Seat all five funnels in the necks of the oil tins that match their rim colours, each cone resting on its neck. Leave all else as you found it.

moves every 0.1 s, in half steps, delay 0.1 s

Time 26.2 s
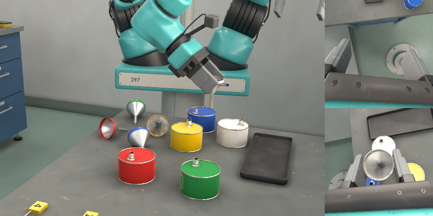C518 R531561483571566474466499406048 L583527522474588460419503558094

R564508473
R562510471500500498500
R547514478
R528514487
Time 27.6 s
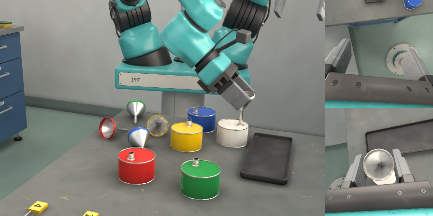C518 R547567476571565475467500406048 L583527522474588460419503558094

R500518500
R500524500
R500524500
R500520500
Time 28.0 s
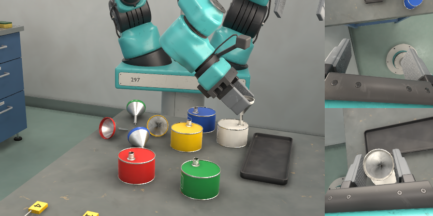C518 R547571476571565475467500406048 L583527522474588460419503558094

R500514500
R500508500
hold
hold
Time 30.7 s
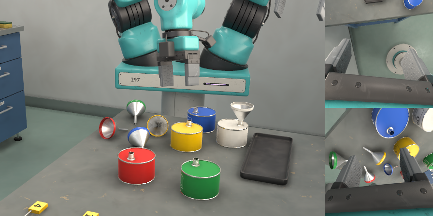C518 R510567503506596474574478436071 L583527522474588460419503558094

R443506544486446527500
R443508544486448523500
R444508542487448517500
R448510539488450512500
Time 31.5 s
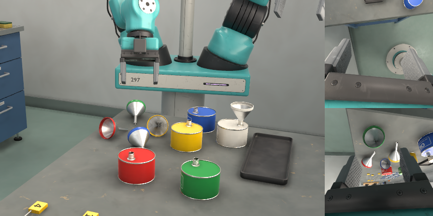C518 R486572521504590456600499507071 L583527522474588460419503559094

hold
R498500498500500500500
hold
R500500500
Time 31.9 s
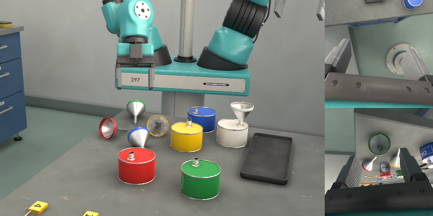C518 R484575522505590456599500511071 L583527522474588460419503558094

R503508495500502500500
R504520489500506500500
R505534481500510500500
R504548475500512500500
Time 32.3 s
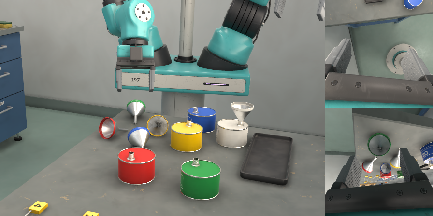C518 R484577521504590456600500509071 L583527522474588460419503558094

R502548475500510500500
R501540482
R500526488
R501518492
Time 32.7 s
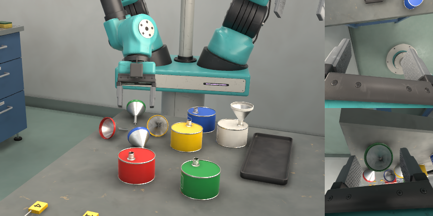C518 R485587516501590456600500502071 L583527522474588460419503558094

R501510496
R500504498
hold
R500498500500500500472
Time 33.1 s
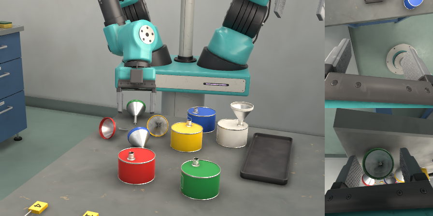C518 R485590515501590456600500502071 L583527522474588460419503558094

R500500500
hold
hold
hold
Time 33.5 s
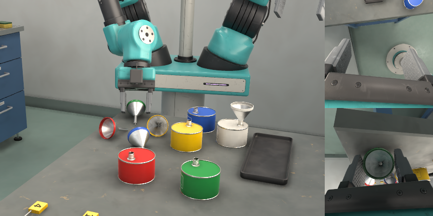C518 R485590515501590456600500502049 L583527522474588460419503558094

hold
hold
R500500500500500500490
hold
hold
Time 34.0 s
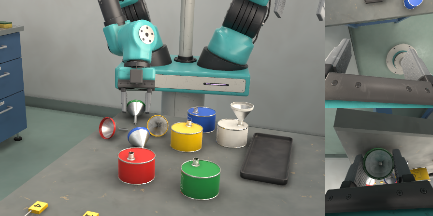C518 R485590515501590456600500502048 L583527522474588460419503558094

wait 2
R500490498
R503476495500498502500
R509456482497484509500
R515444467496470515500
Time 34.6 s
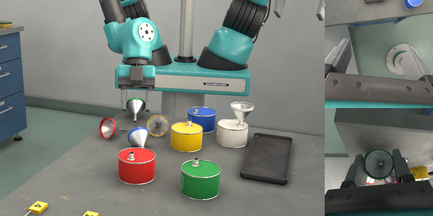C518 R485587514501590456600500503048 L583527522474588460419503558094

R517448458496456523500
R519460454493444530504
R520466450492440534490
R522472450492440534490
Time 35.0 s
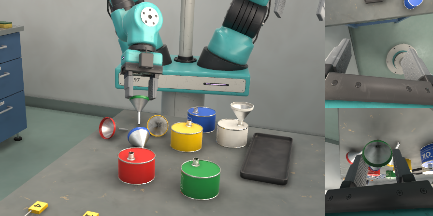C518 R488576506501588453592517534049 L583527522474588460419503558094

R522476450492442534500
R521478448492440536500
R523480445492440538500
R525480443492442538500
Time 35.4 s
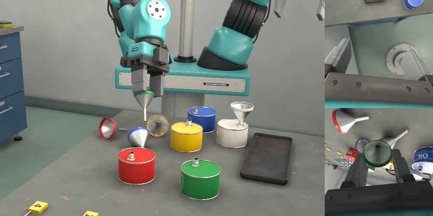C518 R493571494501585448561541568048 L583527522474588460419503558094

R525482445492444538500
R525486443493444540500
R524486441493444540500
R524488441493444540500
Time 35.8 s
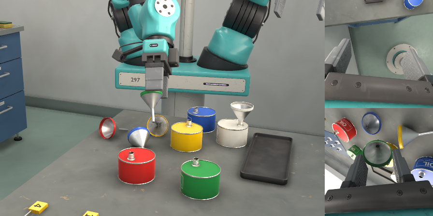C518 R499567482500582443513557581048 L583527522474588460419503558094

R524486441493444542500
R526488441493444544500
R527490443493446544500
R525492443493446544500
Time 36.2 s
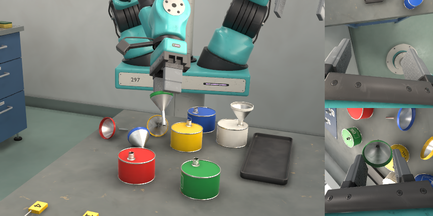C518 R504564469500579439461556573048 L583527522474588460419503558094

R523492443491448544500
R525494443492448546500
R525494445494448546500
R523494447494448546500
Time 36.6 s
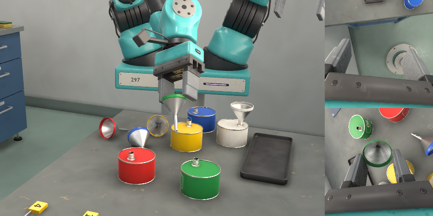C518 R510562456499575434420539545048 L583527522474588460419503558094

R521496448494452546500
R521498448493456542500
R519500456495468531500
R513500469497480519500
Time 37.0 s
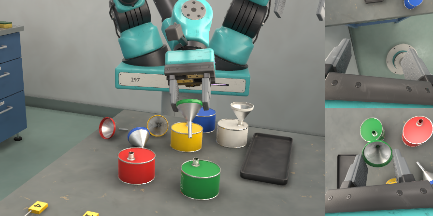C518 R515562445499571430401509511048 L583527522474588460419503558094

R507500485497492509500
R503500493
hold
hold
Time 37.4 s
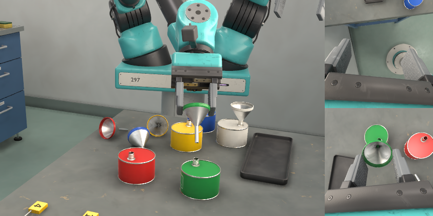C518 R517562440499570429400501502048 L583527522474588460419503558094

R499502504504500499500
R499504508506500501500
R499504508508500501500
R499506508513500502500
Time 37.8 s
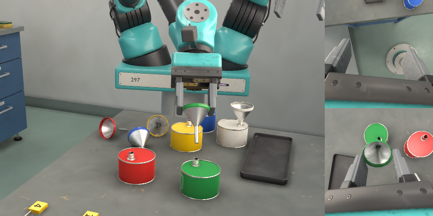C518 R516562441499572430400500502048 L583527522474588460419503558094

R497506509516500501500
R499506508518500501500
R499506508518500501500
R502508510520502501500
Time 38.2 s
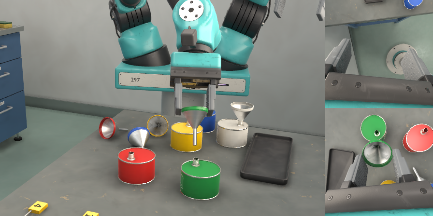C518 R516563443499579438400500502048 L583527522474588460419503558094

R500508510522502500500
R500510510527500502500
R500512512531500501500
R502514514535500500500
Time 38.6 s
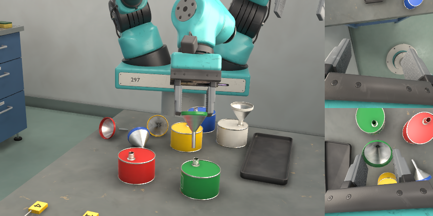C518 R516565445498588452400499502048 L583527522474588460419503558094

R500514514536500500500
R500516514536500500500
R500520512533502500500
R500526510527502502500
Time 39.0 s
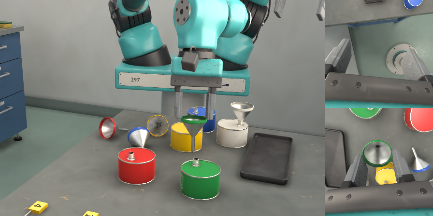C518 R516568448499597477400499501048 L583527522474588460419503558094

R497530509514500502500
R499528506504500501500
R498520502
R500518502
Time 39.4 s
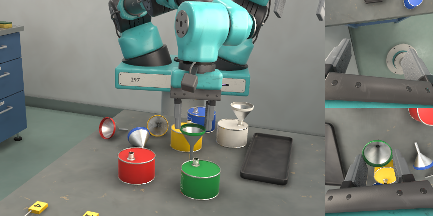C518 R516574449498599489400498502048 L583527522474588460419503558094

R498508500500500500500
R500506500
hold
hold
